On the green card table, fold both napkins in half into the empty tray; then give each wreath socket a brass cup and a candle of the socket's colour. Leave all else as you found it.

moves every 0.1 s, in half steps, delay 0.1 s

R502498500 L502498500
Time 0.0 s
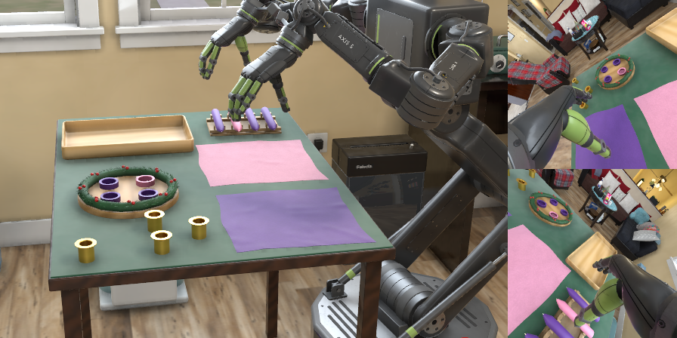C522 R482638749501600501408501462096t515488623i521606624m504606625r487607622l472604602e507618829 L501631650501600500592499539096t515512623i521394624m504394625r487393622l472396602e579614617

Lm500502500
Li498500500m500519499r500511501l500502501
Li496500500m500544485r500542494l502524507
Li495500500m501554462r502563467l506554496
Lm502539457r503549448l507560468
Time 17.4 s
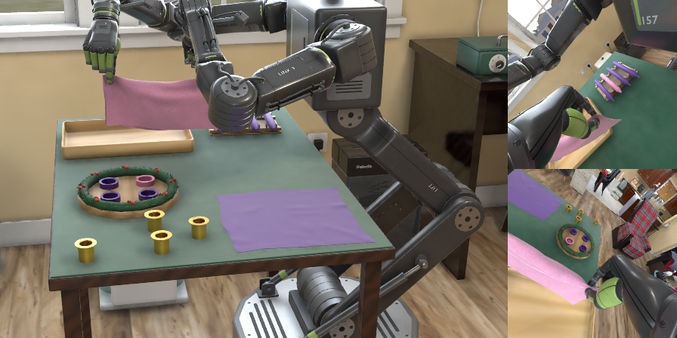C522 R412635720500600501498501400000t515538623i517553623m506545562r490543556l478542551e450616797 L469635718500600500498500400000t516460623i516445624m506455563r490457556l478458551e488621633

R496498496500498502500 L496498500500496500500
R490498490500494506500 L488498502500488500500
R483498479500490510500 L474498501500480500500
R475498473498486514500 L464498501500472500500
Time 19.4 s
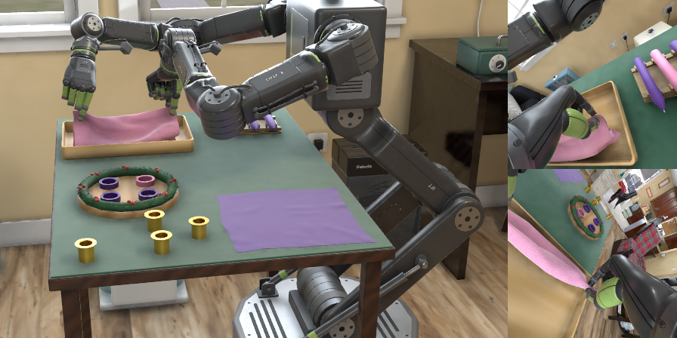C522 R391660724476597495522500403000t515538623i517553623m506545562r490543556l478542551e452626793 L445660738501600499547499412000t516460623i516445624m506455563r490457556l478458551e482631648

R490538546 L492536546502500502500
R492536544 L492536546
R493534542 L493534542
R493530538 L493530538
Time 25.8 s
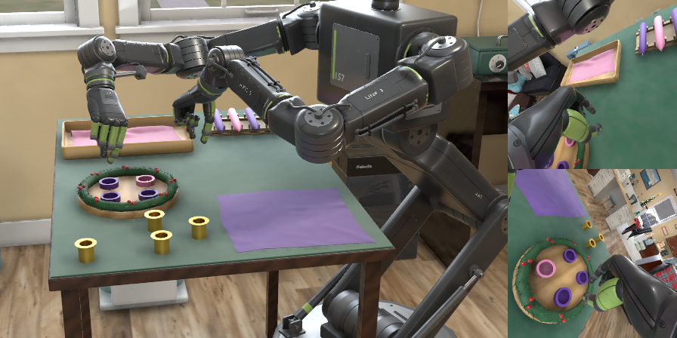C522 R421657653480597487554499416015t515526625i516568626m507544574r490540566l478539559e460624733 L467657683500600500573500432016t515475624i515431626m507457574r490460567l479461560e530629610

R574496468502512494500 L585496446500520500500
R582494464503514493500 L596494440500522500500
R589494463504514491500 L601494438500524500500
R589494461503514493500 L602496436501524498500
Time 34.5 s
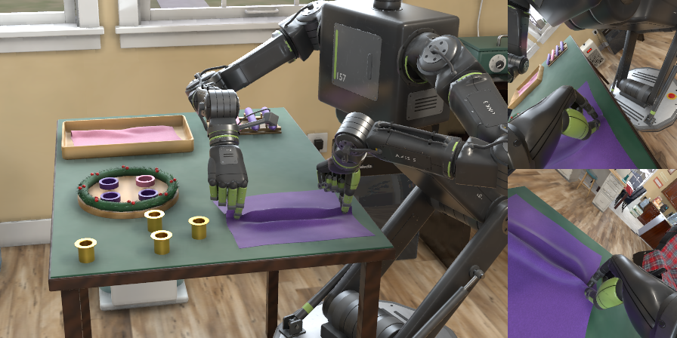C522 R489677623500600501517501402000t516537623i517551623m507545562r490542556l478542551e470642719 L545676633500600500517500401000t516463623i517449624m507455563r490457556l478458551e611629575

R499460502 L499462502t501490497i501507497
R499460502 L501462503t500489497
R501476503 L501476503
Li501508497
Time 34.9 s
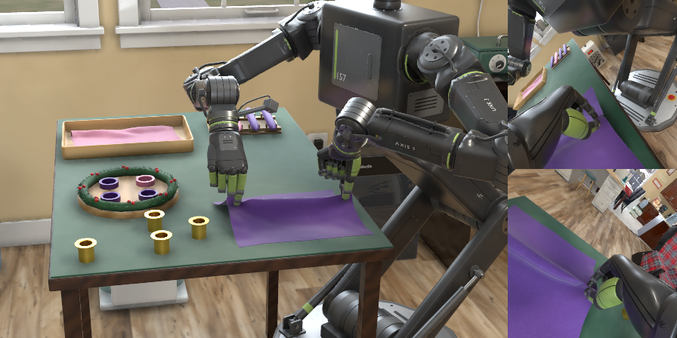C522 R489669623500600501517501402000t516537623i517551623m507545562r490542556l478542551e469639717 L545669633500600500517500401000t516463624i517449624m507455563r490457556l478458551e610627574

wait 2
Lt501489496
hold
R501490503 L501490503
R501478503 L501478503
R501458503 L500460500
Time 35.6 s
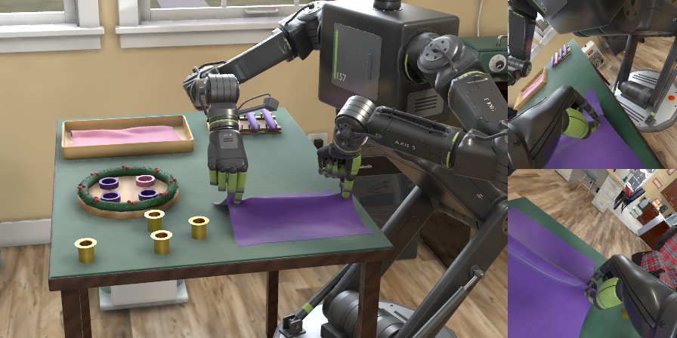C522 R489669623500600501517501402000t516537623i517551623m507545562r490542556l478542551e469639717 L545669633500600500517500401000t516463624i517449624m507455563r490457556l478458551e610627574

R501436503 L502440501
R501416503 L501418503
R501402503 L501404503
R501404503 L499404502
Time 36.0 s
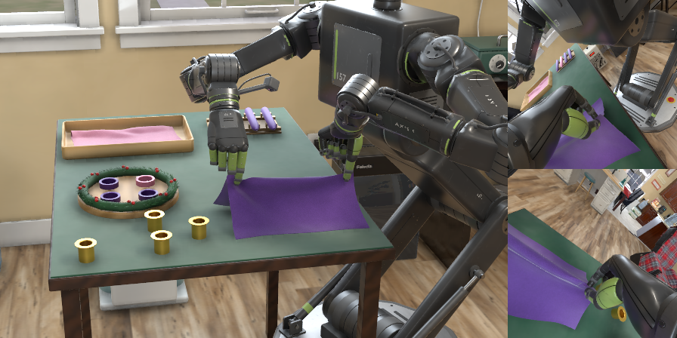C522 R489656623500600501517501402000t516537623i517552623m507545562r490542556l478542551e467632715 L545655633500600500517500401000t516463624i517449624m507455563r490457556l478458551e608623572

R501412503 L499414502
R501432503 L501434503
R501454503 L500456504
R499476502 L500476504
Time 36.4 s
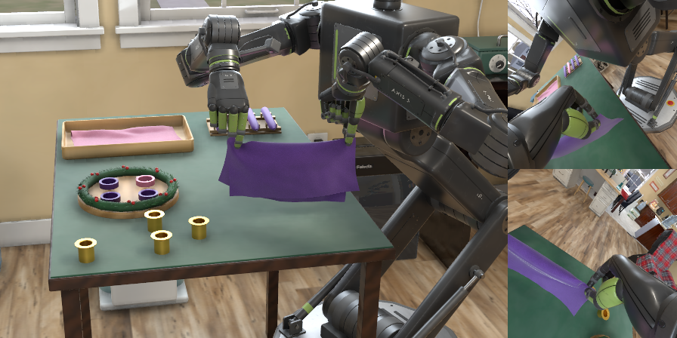C522 R489639623500600501517501401000t516537623i517552623m507545562r490542556l478542551e466622711 L545639633500600500517500401000t516463624i517449624m507455563r490457556l478458551e602619571

R501490503
hold
L499498502498500499500
hold
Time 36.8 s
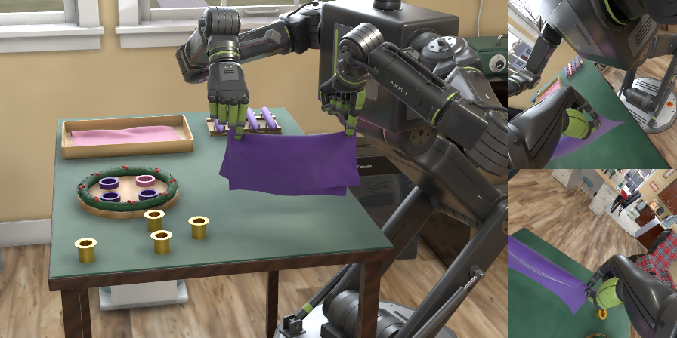C522 R489635623500600501517501401000t516537623i517552623m507545562r490542556l478542551e466620710 L545635633500600500517500401000t516463624i517449624m507455563r490457556l478458551e600618570

L501498503
hold
B502494493
B505483479
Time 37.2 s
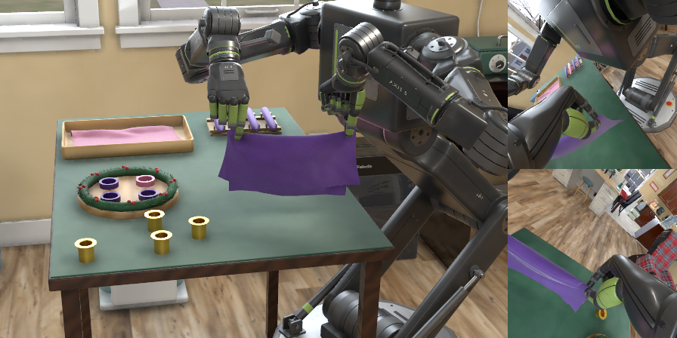C522 R489635623500600501517501402000t516537623i517552623m507545562r490542556l478542551e466620710 L545635633500600499517499401000t516463624i517449624m507455563r490457556l478458551e600618570

B508469462
B510457447
B512449438
B512446434
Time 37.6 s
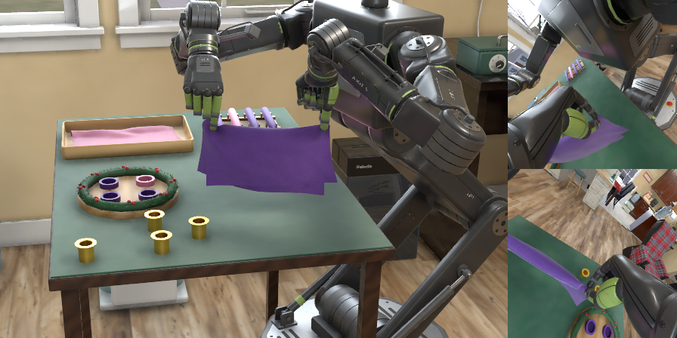C522 R473635641500600501507502400000t516537623i517552623m507545562r490542556l478542551e458621731 L529635645500600500507500400000t516463624i517449624m507455563r490457556l478458551e576618577

B512447436
B510453442
B508463454
R504498496502500500500 B506475469
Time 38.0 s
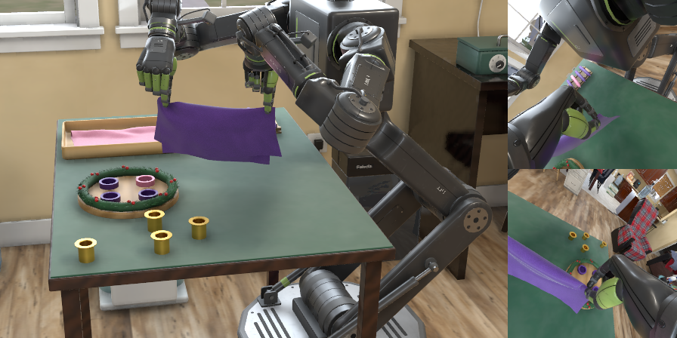C522 R447635680500600501488501401000t516537623i517552623m507545562r490542556l478542551e450620769 L503635672500600499487499401000t516463624i517449624m507455563r490457556l478458551e538618596

R504498494 B503489486
hold
hold
hold
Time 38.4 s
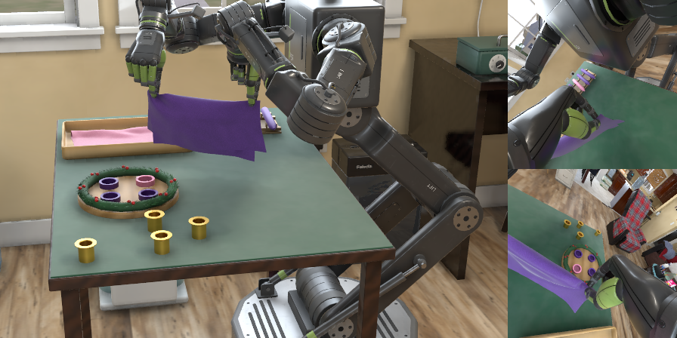C522 R441635692501600501482501402000t516537623i517552623m507545562r490542556l478542551e450620780 L497634681500600499482499402000t516463624i517449624m507455563r490457556l478458551e528618603

hold
L498498508500500500500
hold
hold
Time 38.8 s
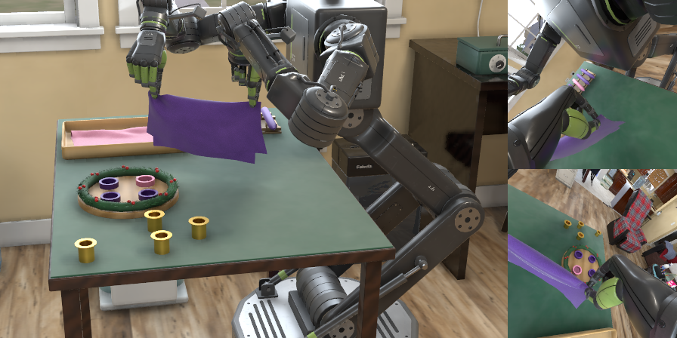C522 R441635691501600502482502402000t516537623i517552623m507545562r490542556l478542551e450620780 L497635681500600499482499402000t516463624i517448624m507455563r490457556l478458551e527618603

hold
hold
R500498504
hold
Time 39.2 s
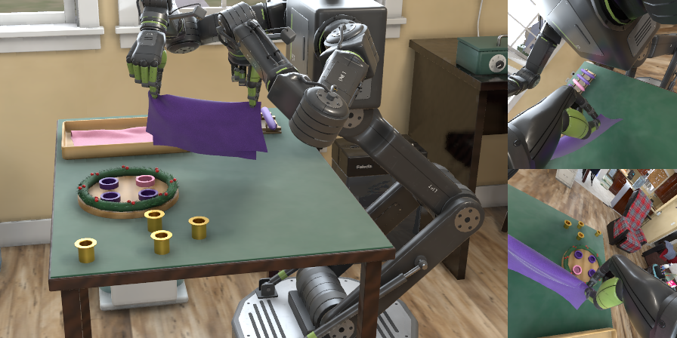C522 R441635691500600502482502402000t516537623i517552623m507545562r490542556l478542551e450620780 L498635680500600500482500402000t516463624i517448624m507455563r490457556l478458551e528618603

hold
hold
hold
hold
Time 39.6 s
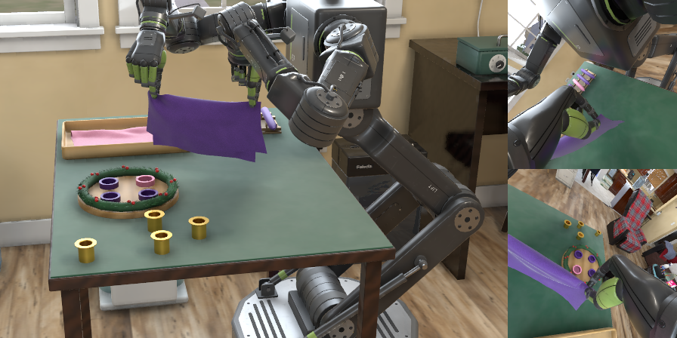C522 R441635691501600502482502402000t516537623i517552623m507545562r490542556l478542551e450620780 L498635680500600500482500402000t516463624i517448624m507455563r490457556l478458551e528618603

R494498506500498502500 L492498510500496500500
R484498509500496502500 L481498519500492500500
R470498513498492504500 L467498531500488500500
R455498518498488508500 L452498542500482500500
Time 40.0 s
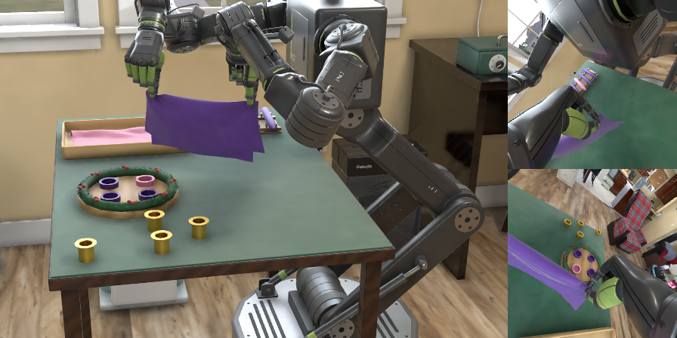C522 R439635692500600502483502401000t516537623i517552623m507545562r490542556l478542551e450620781 L496635682500600500485500401000t516463624i517448624m507455563r490457556l478458551e525618604

R443498524500486510500 L438498554500476500500
R435496526500484510500 L432496562500472502500
R435496526498482512500 L430496564500470502500
R435498526498482512500 L428498563500470502500
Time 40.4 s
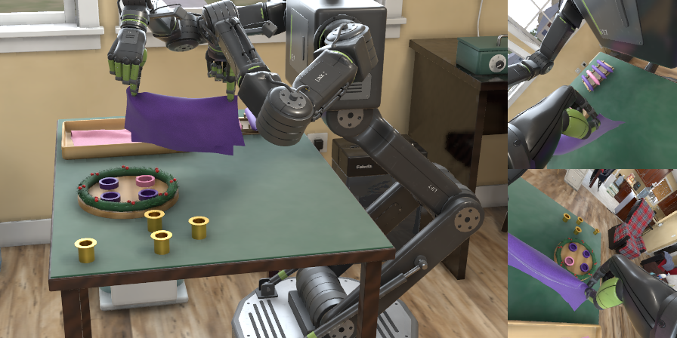C522 R429635695494600501492501400000t516537623i517552623m507545562r490542556l478542551e449619783 L485635691501600500499500400000t516463624i517448624m507455563r490457556l478458551e510620611

R433498528500484512500 L428498563500470502500
R433498528500484512500 L428496563502470502500
R435498526500482512500 L428496561502472502500
R435498526500482512500 L430500562500472502500
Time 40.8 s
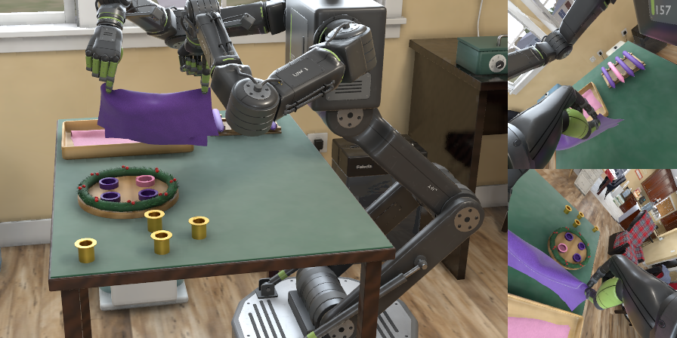C522 R412635702485599498507500400000t516537623i517552623m507545562r490542556l478542551e449617784 L466635706501600500524499403000t516463624i517448624m507455563r490457556l478458551e496619621

R441504524498484510500 L436506558500474502500
R451514524498488510500t500508498 L446514552502478502500
R465528523500492508500 L463528541502484502500
R477540523500494504500 L475540533500490502500
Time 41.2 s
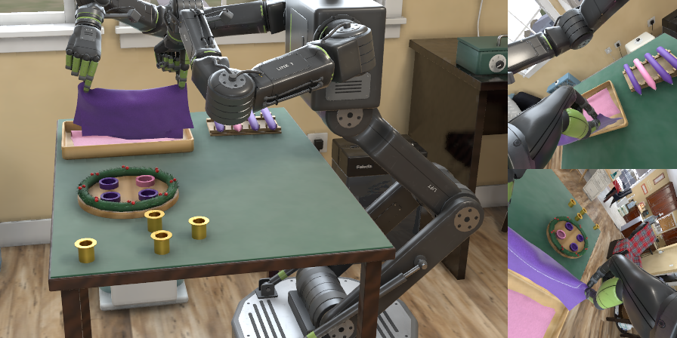C522 R400636706479598495518499402000t516537623i517552623m507545562r490542556l478542551e449615782 L453636718501600500540499408000t515462624i517448624m507455563r490457556l478458551e486618633

R489548524t501508497i501494498 L487548530e491518520
R493550528i501493498 L493550530
R493546534 L495546534
R495540538t501509497 L495542538
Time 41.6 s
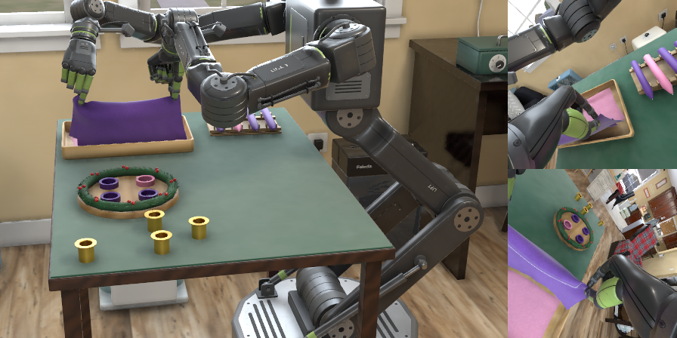C522 R395645711477597494521500402000t516538623i517552623m507545562r490542556l478542551e450621785 L448645725500600499545499411000t515462624i517448624m507455563r490457556l478458551e483622638

R492538544 L495538542
R492536546 L492534544
R492534546 L490534544
R492534544 L492534544
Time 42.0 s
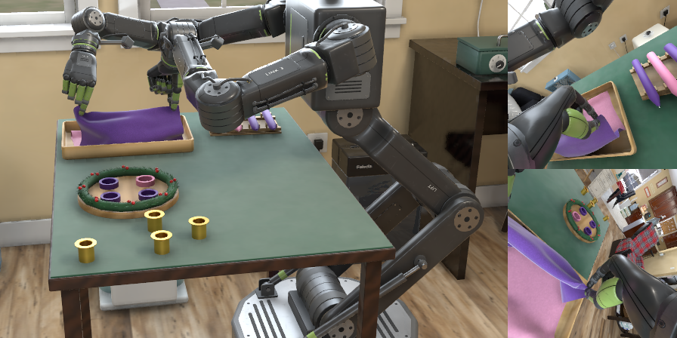C522 R393655720476597494521500402000t516537623i517551624m507545562r490542556l478542551e451626792 L446655733500600499545499411000t515462624i517448624m507455563r490457556l478458551e481626645

R491534542e507510526 L494536544
R490536544 L492534544
R492534544 L492534544
R493534542 L492534544
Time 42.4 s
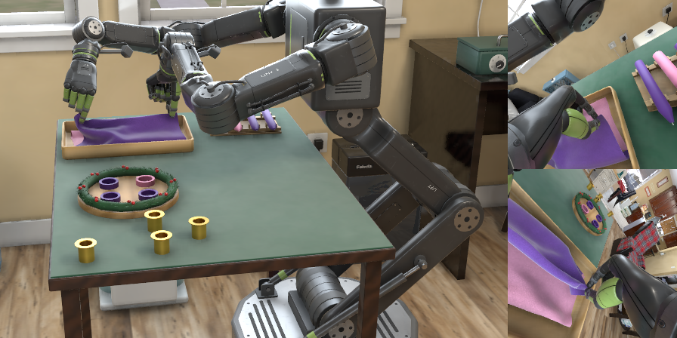C522 R390664731476597494521500402000t516537623i517552624m507545562r490542556l478542551e453629798 L444664745500600499545499411000t515462624i517448624m507455563r490457556l478458551e479630654

R493532538 L495532540
R495528534 L495526534
R497522526 L497520524
R497514520 L497516516
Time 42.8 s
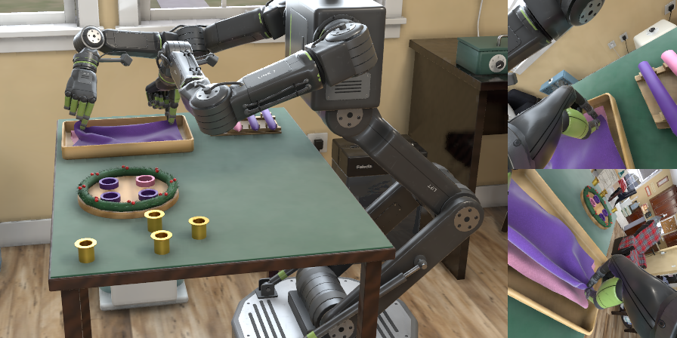C522 R389671740477597494521499402000t516537623i517552624m507545562r490542556l478542551e455633802 L442671754500600499545499411000t515462624i517448624m507455563r490457556l478458551e478634662

R500508512 L500510510
R502504504 L500504506
R502500500t500505498i500498499m500500502r500500502l500499501 Lt501494498i501504498m500500502r500501502l500501501
Rt500497500i499507501m500499507r500498506l501498506 L502498500t500503500i499494501m500501504r500501504l501502505
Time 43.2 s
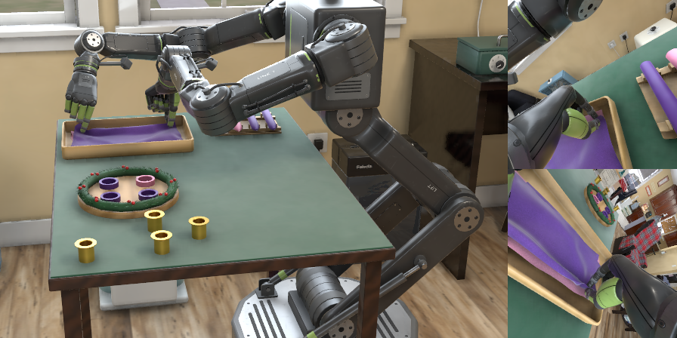C522 R388674743476597494521499402000t516537623i517552624m507545562r490542556l478542551e456634803 L441674756500600499545499411000t515462624i517448624m507455563r490457556l478458551e478635665

Rt500492501i498513502m499499510l501498505 Lt499509501i498488501m500503508r500503507l501503506
R502498498t499490502i498513502r500499507 Lt499510501i498487501m500501508r500502507l501502506
Ri499507501m500500505l500500502 Lt500507501i499492501r500501505
Rt500497500m500500502r500500502 Lm499500502r500500502
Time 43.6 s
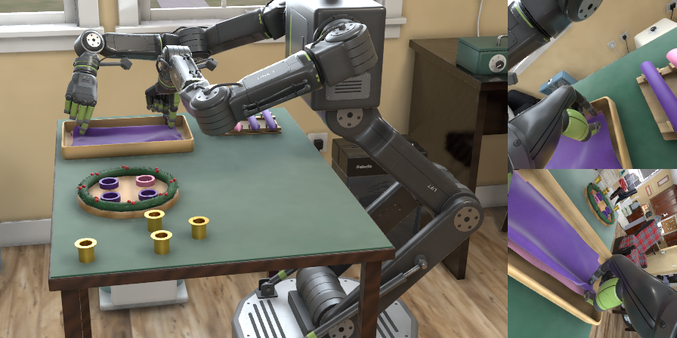C522 R388674743476597494521500402007t515531624i516563625m506544572r490540563l479539556e455634803 L441674757500600499545500411007t515469624i515438625m507457571r490460563l479461557e478635665

Rr500500502l500500502 Lm499500502r500500502l500500501
R502494500 L502496500l500500501
R502484500l500500502 L502486500i500499500r500500501
R502474502t500504500i500496500 L502474502t500498500i500501500
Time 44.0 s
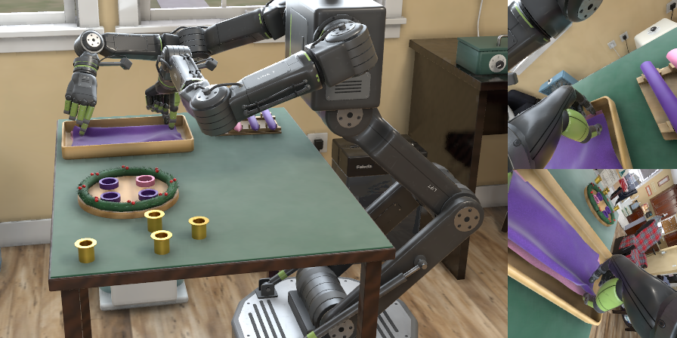C522 R388674743477597494521500402011t515528624i515565626m506544574r490540566l478539558e455633803 L441674757500600499545500411011t515472625i515435626m506457574r490460566l479461559e478635665

R502470506i500495499r500500499 L502470506t500494499i500506499r500500499
R500474510i500497500r499500500 L500474510t501490497i501511497m500500497r500500497l500499498
R500494512t500503499i500496499r500500499l501500500 L500494510t500497499i500502499m501500500r499500500l500499500
R500514510t500499500i500501500r500499500 L500514508t500496499i500503499m500500499r500500499l500500499
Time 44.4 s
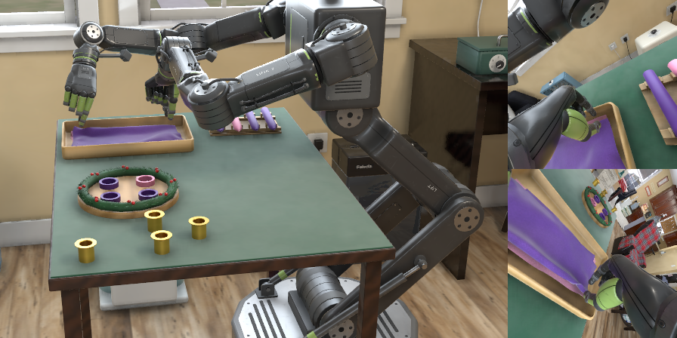C522 R387669745476597494521500402006t515532624i516561625m506544574r490540566l478539559e455631804 L441669759500600500545500411000t516465623i516443624m506457572r490460564l479461558e476633666

R500524504t500504499i501496499r500500499 L500524504t499504501i499497501m500500502r500500502l500501501
R502518500t500508498i501492498m500500497r500500497l500500497 L502520502t500498500i500503500m500500499r500500499l501500500
R504496498t501511497i502489496 L502496500t501493498i501508498m500500497r500500497l501500497
R502468500t500497501i499505501m500500501r500500501l500500501 L502470500t501490497i501508497r500500497l501500497
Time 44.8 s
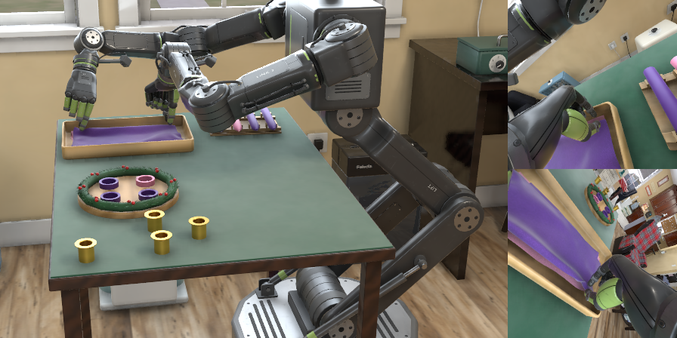C522 R387673746477597494521500402000t515538622i517554624m506544572r490540564l479539558e456633804 L441673759500600499545500411000t515465623i516444624m506457573r490460565l479461559e477635668

R502442502l500500502 L502442500t500505502i499493502m500500502r500500502l500500502e488466500
R502428502t499493502 L502430500m500500502r500500502l500500502e486458502
R502434500r500500501l500500501 L502436500t499507502m500500502r500500502l500500502
R502452498 L502454500m500500501r500500501l500500501
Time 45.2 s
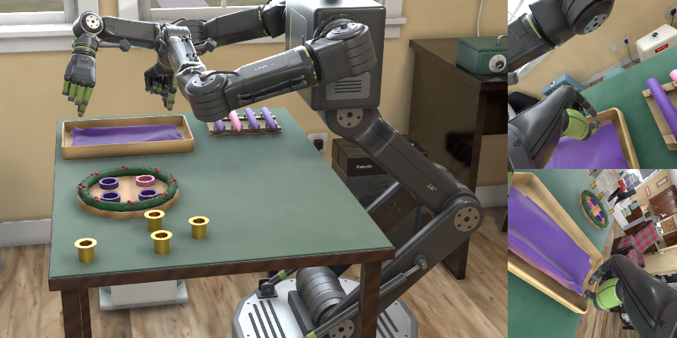C522 R387663747476597494521500402003t515533624i516560625m506544574r490540566l479539559e454629805 L441663760500600500545500411002t516465624i516441625m506457573r490460565l479461559e475629668

R502476498 L502476498
R502490498 Lm500500501
hold
hold
hold
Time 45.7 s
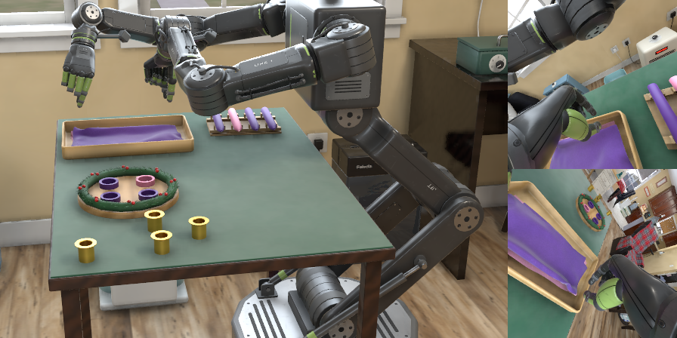C522 R387657747476597494521500402005t515532624i516561625m506544574r490540566l478539560e453626805 L441657760500600500545500411005t515468624i516439625m506457574r490460566l479461560e474625668

hold
R504498498 L502498496
hold
hold
L504498498
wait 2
Lt500504501i500493501m500500503
Lt500518503i500484503m499497520
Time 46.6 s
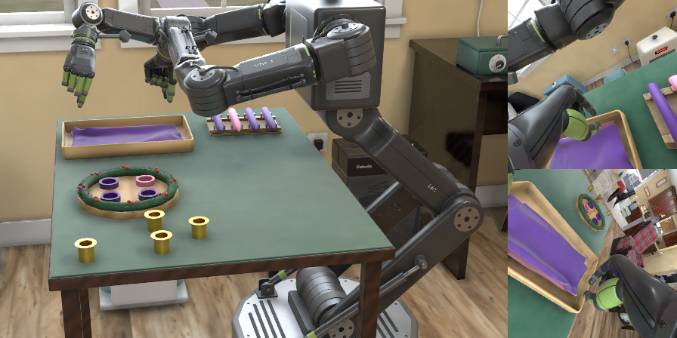C522 R387657747476597494521500402005t515532624i516561625m506544574r490540566l478539560e454626805 L441657760500600500545500411005t515468624i516439625m506456574r490460566l479461560e474626668

Lt500530502i504469502m498477542
Lt501534498i505469498m498452544
Lt501526496i506475496m501444527
Lt500515496i505486496
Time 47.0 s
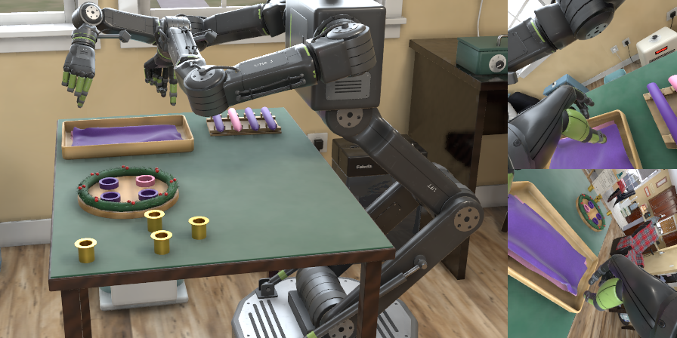C522 R387657747476597494521500402005t515532624i516561625m506544574r490540566l478539560e454626805 L441657760500600500545500411061t515497627i519408628m504434618r490460566l479461560e474626668

Lm502482500
hold
hold
Lt500501500
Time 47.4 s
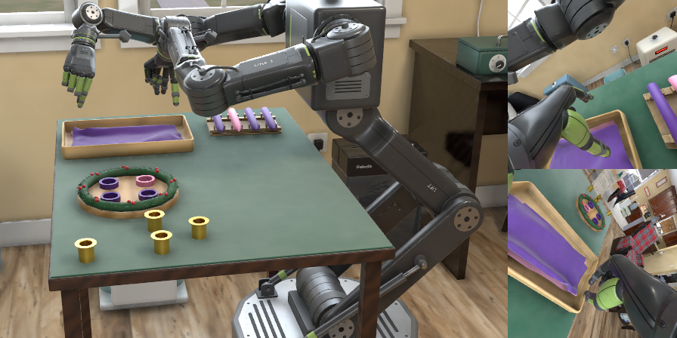C522 R387657747476597494521500402005t515532624i516561625m506544574r490540566l478539560e454626805 L441657760500600500545500411096t515512623i523398626m506394626r490460566l479461560e474626668

hold
hold
L503498484500496500500t500491502i500502500m500504500
L503498466500494500500t500483502i500509500m500511500
L506498440502490500500t500485501m500511500
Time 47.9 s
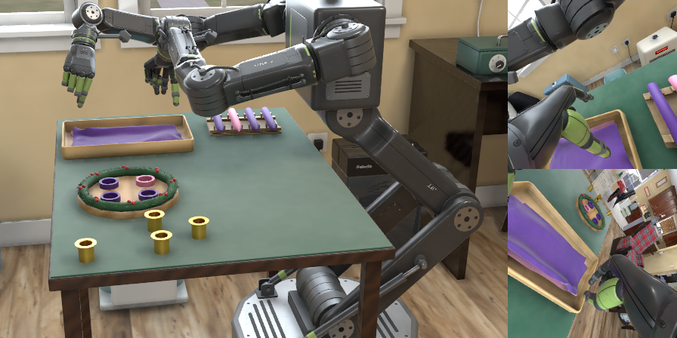C522 R387657747476597494521499402005t515532624i516561625m506544574r490540566l478539560e454626805 L441657759500600499546500411096t515510623i523400626m506395626r490460566l479461560e474626667

L507498418502486500500t500490500i501505499m500511500
L508498396500482500500t500490500i501507499m500511500
L510498382500480500500t500488500i500509500m500512500
L510500376500480498500i500510500m500512500e547500402
